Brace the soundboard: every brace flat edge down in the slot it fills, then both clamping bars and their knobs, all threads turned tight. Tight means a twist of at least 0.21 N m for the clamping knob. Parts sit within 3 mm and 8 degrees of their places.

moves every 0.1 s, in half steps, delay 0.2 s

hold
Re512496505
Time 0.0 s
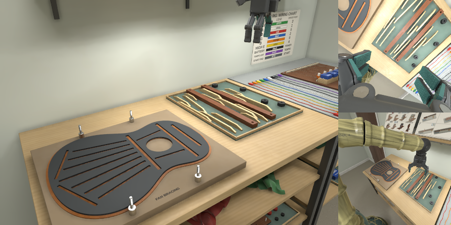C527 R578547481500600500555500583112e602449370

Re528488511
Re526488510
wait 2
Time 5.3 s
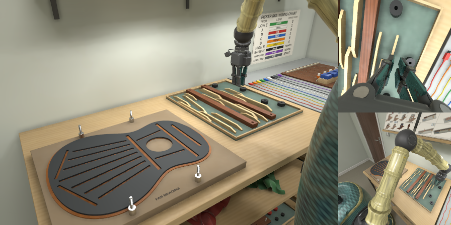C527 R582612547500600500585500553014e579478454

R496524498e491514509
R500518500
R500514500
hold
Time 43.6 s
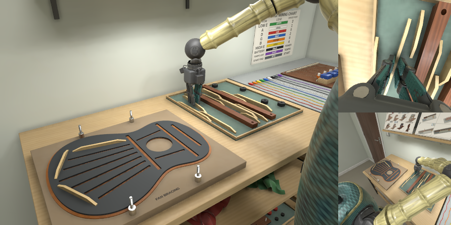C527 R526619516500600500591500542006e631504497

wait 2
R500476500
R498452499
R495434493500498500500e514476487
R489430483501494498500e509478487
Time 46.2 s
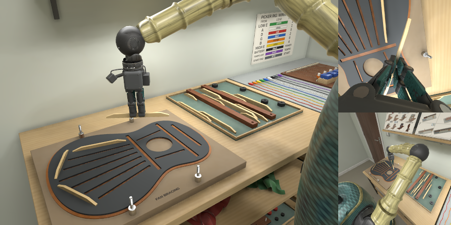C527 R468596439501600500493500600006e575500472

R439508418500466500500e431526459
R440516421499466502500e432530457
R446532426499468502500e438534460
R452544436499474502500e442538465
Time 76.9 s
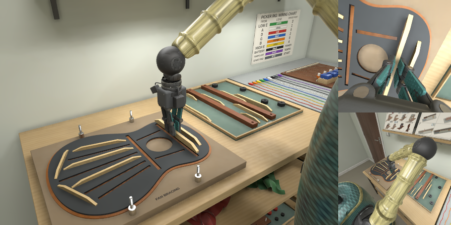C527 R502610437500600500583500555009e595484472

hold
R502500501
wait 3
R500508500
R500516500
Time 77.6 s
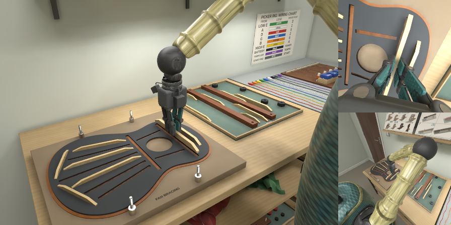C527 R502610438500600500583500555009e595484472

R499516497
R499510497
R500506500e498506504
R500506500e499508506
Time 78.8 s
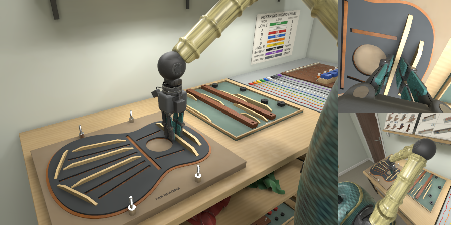C527 R502614438500600500583500555019e593486473

hold
R500478500
R504458500500500500497
R524458510e543482505
R548470525e561488517
R570482539e578490523
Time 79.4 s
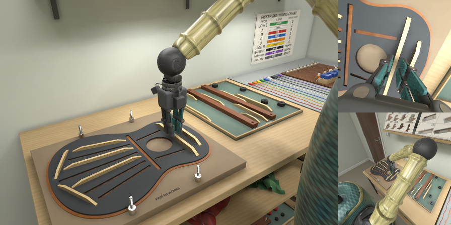C527 R503608438500600500583500555016e599483473

R583488544e589492525
R587494544e593496525
R588498547e596500524
R590500548e599504523
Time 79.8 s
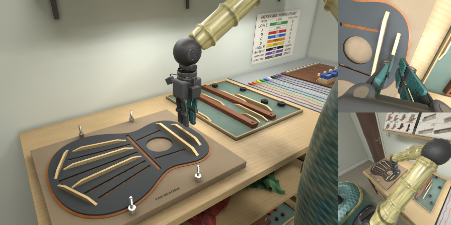C527 R519604446500600500583501555016e618482478

R590500548e601508520
R590500548501502498500e602512516
R590500548e605516515
R590498548e607518512
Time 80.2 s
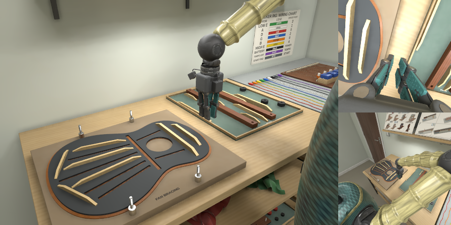C527 R536604456499600499583501555016e635483482

R590500548e607524507
R590502548e609530504
R590504548e609534499
R586506548e604538496
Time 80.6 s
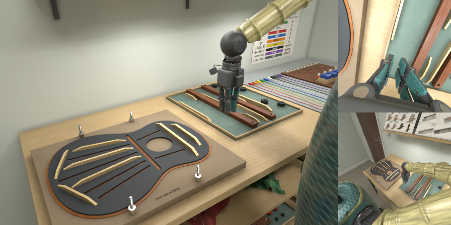C527 R558604468499600500584501555016e666490485

R579510542e595542496
R560516532e569536498
R542520523e541526499
R520518513e518514500
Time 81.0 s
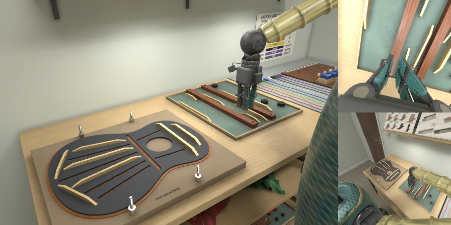C527 R574606476499600499584501555016e684497485

R507510504
R502504501
hold
hold
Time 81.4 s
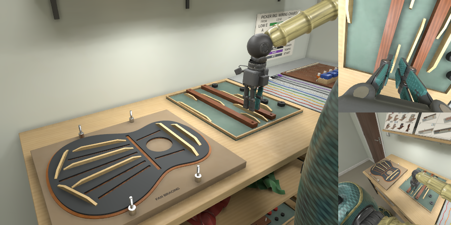C527 R580610480500600500584500555016e690501485

R500522500
R500540500
R498540499
R498526499e490510510
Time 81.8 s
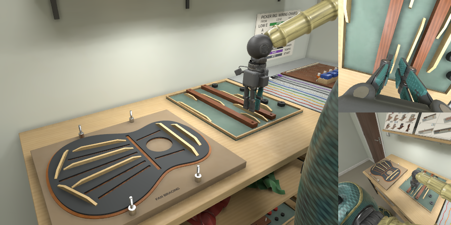C527 R581613480500600500584500554016e687502486

R499518497
R501512498
R500506500
hold
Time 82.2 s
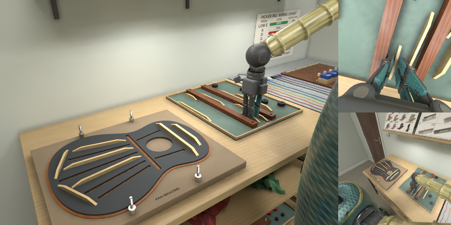C527 R581619480500600500584500555016e686503488

hold
R500500500500500500484
hold
hold
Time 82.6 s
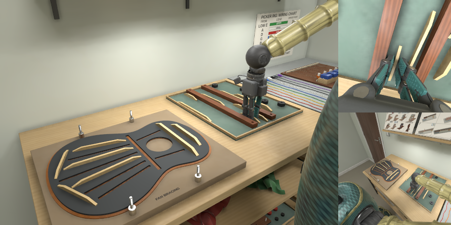C527 R581619480500600500584500555016e686503488

hold
hold
hold
R499476497
R497452496500498500500
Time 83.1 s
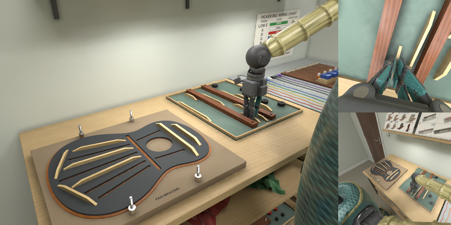C527 R581619480500600500584500555006e686503488

R481440492500492500500e502480488
R463442485500484500500e478476495
R445458480501472498500e450470500
R433472473500466500500e431472506
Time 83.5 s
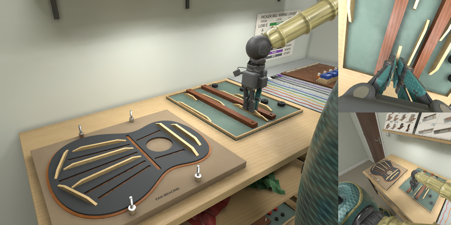C527 R577608478500600500580500560006e685499485

R426484469498464499500e423478513
R425490471499462502500
R425496471499462502500
R423498470499462502500
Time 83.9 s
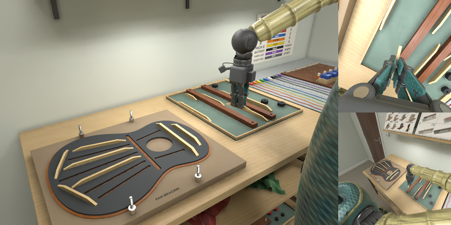C527 R561603472501600500561499579006e668493487

R423500470499462502500e417496510
R425500471499462502500e422504511
R425500471499462502500e422504506
R424500469499462502500e421506503
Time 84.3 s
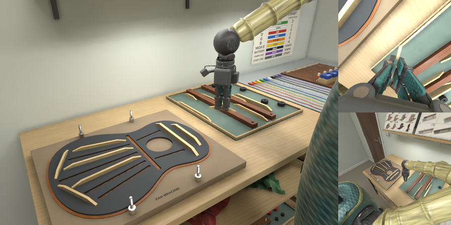C527 R544603466501600500536500593006e649491489

R424500469499464502500e421506503
R425502471499464502500e422508502
R425502471499462502500e425512501
R425500471500462500500e426514499
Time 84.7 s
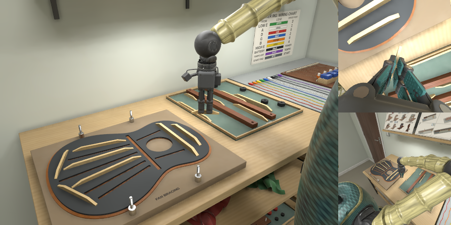C527 R530603460501600500512500599006e636491489

R425500471502462501500e428514495
R425500471501462503500e429516494
R425500471499464502500e429518494
R426502469499464502500e430520492
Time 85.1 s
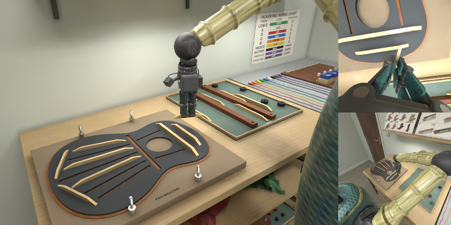C527 R511603453501600500479500598006e614495488

R424504469499462502500e429524489
R425506471500462500500e429526489
R426510472500464500500e430528487
R429514471501466503500e432528487
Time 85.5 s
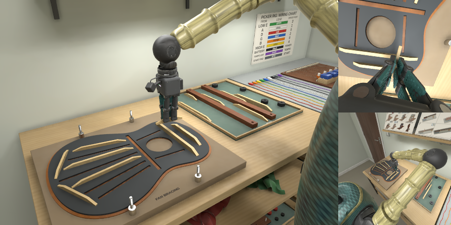C527 R496603447501600500455501589006e602499486

R441522475501474503500
R458526482499484502500
R478522490
R492514498
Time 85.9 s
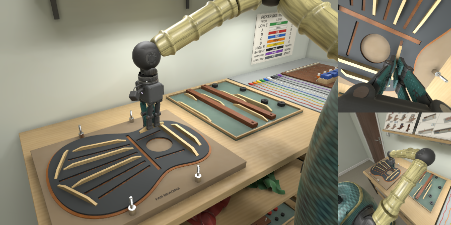C527 R481608441501600500436501577006e585506483

R500506500
hold
hold
hold
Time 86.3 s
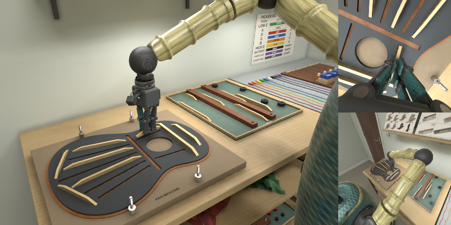C527 R480610441500600500435500576006e584507483

R500506500
R498514499
R498514499
R500510500
R501508498
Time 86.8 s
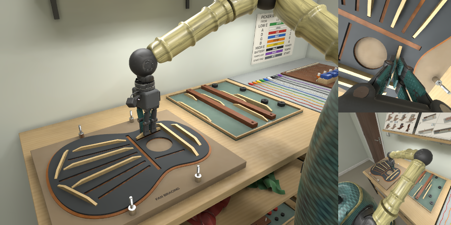C527 R480612441500600500435500576006e583508483

R501508498
R500506500
Re501506503
hold
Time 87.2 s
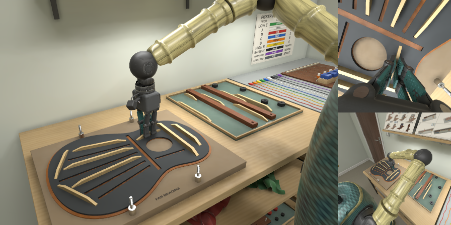C527 R480614441500600500435500576006e582508483

hold
R498498499500500500510
hold
hold
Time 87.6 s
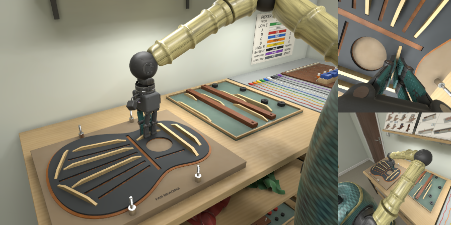C527 R480614441500600500435500576010e582509483

hold
R501500498
hold
R500500500
hold
